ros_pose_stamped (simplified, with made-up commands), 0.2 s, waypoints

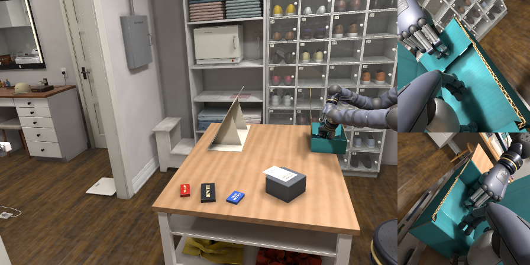R 556 -120 895, 23 6 -97, 2 100 6, 42, tips 15 17 124, 24 76 125, 6 72 125, -10 40 66, -21 39 59. L 569 41 858, 14 -1 -99, -2 100 -2, 48, tips 14 -15 124, 23 -82 125, 7 -76 125, -10 -41 60, -21 -40 55. Base. Camera 725 1599 1523, 31 -88 -36, -95 -30 -7
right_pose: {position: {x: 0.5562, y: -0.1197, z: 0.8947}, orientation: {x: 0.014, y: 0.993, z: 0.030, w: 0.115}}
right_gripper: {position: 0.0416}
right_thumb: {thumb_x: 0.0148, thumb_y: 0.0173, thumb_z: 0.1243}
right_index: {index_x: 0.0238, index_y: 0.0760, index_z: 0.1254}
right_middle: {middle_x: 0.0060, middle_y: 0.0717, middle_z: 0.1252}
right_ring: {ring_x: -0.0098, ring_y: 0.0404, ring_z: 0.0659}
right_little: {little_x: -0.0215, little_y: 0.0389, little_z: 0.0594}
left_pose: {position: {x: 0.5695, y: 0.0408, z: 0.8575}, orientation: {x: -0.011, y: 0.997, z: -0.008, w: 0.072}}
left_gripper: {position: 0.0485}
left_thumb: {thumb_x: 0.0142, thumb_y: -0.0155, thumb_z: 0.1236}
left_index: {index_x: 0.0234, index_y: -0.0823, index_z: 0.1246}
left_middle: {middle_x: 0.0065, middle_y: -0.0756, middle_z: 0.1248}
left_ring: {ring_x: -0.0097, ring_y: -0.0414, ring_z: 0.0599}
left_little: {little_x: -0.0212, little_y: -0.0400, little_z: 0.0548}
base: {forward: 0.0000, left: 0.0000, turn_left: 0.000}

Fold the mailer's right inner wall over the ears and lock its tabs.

right_pose: {position: {x: 0.5600, y: -0.1247, z: 0.8826}, orientation: {x: 0.010, y: 0.993, z: -0.007, w: 0.117}}
right_gripper: {position: 0.0326}
right_thumb: {thumb_x: 0.0156, thumb_y: 0.0243, thumb_z: 0.1234}
right_index: {index_x: 0.0238, index_y: 0.0726, index_z: 0.1246}
right_middle: {middle_x: 0.0061, middle_y: 0.0711, middle_z: 0.1246}
right_ring: {ring_x: -0.0098, ring_y: 0.0404, ring_z: 0.0639}
right_little: {little_x: -0.0215, little_y: 0.0399, little_z: 0.0574}
left_pose: {position: {x: 0.5692, y: 0.0444, z: 0.8377}, orientation: {x: -0.007, y: 0.998, z: -0.003, w: 0.066}}
left_gripper: {position: 0.0336}
left_thumb: {thumb_x: 0.0153, thumb_y: -0.0206, thumb_z: 0.1237}
left_index: {index_x: 0.0239, index_y: -0.0765, index_z: 0.1248}
left_middle: {middle_x: 0.0065, middle_y: -0.0763, middle_z: 0.1248}
left_ring: {ring_x: -0.0098, ring_y: -0.0415, ring_z: 0.0598}
left_little: {little_x: -0.0214, little_y: -0.0400, little_z: 0.0552}
